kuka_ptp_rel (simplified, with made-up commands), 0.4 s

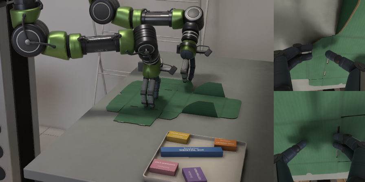R joints -16 -3 98 37 -79 108, 444 -48 13, 5 -1 -100, -8 -100 0, 62, tips 0 -39 139, 12 39 140, -12 39 140. L joints 1 12 81 47 -96 89, 534 131 30, -1 -12 -99, -7 -99 12, 27, tips 0 22 130, 12 -23 131, -12 -23 131. Torso joints 718. Base. Camera 701 -1410 558, -21 91 -35, 97 23 2

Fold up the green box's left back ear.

R: PTP_REL {A1 -0.04, A2 0.06, A3 -0.03, A4 -0.03, A5 -0.01, A6 0.06}
R: GRIP(63.5)
R: SET_middle({middle_x 0.0, middle_y 0.0, middle_z 1.1})
L: PTP_REL {A1 -3.32, A2 -2.50, A3 6.27, A4 0.69, A5 3.89, A6 4.68}
L: GRIP(20.0)
L: SET_index({index_x 0.0, index_y 1.1, index_z -0.2})
L: SET_middle({middle_x 0.0, middle_y 1.5, middle_z -0.8})
SET_base({forward 0.1, left 0.1, turn_left 0.04})
